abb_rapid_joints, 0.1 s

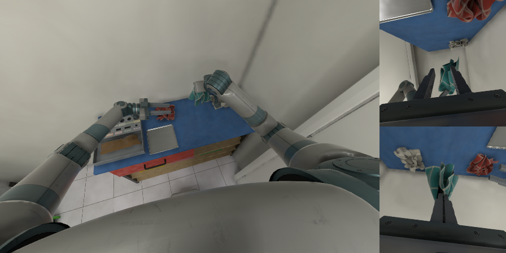R joints 33 29 -37 123 15 -95 45, 664 -195 1097, 70 1 -71, 0 100 1, 2. L joints 44 23 -57 57 130 -60 -98, 667 5 962, 1 -97 -26, 100 1 0, 45. Torso joints 900. Base. Head -12 58. Camera 123 -14 1610, 51 -11 -85, -21 -98 0
T_ROB_R: MoveAbsJ [33.3,28.8,-36.6,122.9,15.4,-95.1,45.3], vmax, fine, tool0;
T_ROB_R: g_MoveTo 2.5;
T_ROB_L: MoveAbsJ [43.7,22.7,-57.1,57.5,129.6,-59.7,-97.9], vmax, fine, tool0;
T_ROB_L: g_MoveTo 44.9;
Set_torso [899.6];
Set_base [0.0,0.0,0.0];
Set_head [-12.0,58.1];

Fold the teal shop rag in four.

T_ROB_R: MoveAbsJ [34.7,28.6,-36.1,123.6,16.4,-96.9,45.1], vmax, fine, tool0;
T_ROB_R: g_MoveTo 4.7;
T_ROB_L: MoveAbsJ [45.6,18.4,-56.7,50.4,131.5,-61.9,-100.8], vmax, fine, tool0;
Set_base [-0.1,0.0,0.0];
